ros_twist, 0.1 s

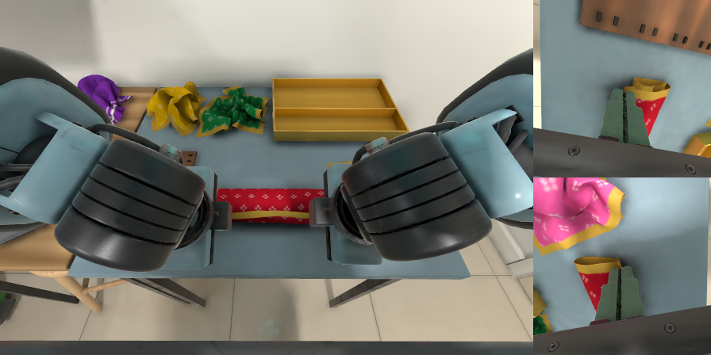R 400 -98 30, 35 1 -94, -94 2 -35, 2. L 396 89 31, 36 0 -93, 93 1 36, 2. Base. Head 0 54. Camera 245 0 363, 58 0 -81, 0 -100 0

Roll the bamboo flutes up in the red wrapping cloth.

right_twist: {linear: {x: -0.009, y: -0.002, z: -0.012}, angular: {x: 0.00, y: 0.04, z: 0.00}}
right_gripper: {position: 0.000}
left_twist: {linear: {x: -0.003, y: -0.001, z: -0.024}, angular: {x: 0.00, y: 0.00, z: 0.00}}
left_gripper: {position: 0.001}
cmd_vel: {linear: {x: 0.000, y: 0.000}, angular: {z: 0.00}}
head: {pan: 0.00, tilt: 0.00}
